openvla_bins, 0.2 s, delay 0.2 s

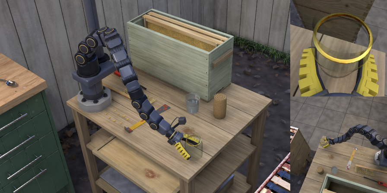R 184 209 1559, 79 61 -7, -50 57 -65, 61. Camera 1178, -8 -79 -61

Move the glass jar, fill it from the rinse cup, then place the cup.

113 123 141 127 122 123 136
